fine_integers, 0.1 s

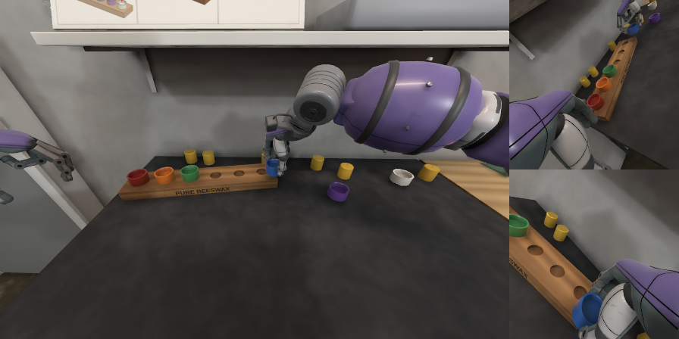R 608 -56 80, 0 0 -100, 95 32 0, 42, tips 15 17 124, 24 75 126, 7 74 125, -10 43 56. L 477 424 122, -1 0 -100, -81 58 1, 67, tips 15 -6 125, 24 -87 125, 6 -88 125, -10 -40 66. Base. Head 0 35. Camera 223 0 335, 82 0 -57, 0 -100 0
60774,-5582,7998,-18305,-25528,34,4235,1504,1678,12429,2432,7456,12568,657,7371,12539,-1003,4272,5571,47698,42437,12156,14373,-27873,-57,6668,1537,-597,12471,2391,-8748,12524,641,-8782,12528,-993,-4024,6618,0,0,0,9,6112

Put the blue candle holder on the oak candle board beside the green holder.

61470,-1282,7998,-17630,-25999,34,2738,1691,3924,11942,2270,6270,12342,620,6282,12236,-999,4191,5619,47663,42460,12141,14367,-27866,-40,6691,1543,-605,12474,2389,-8765,12523,637,-8728,12528,-993,-3989,6619,0,-16,0,14,6121
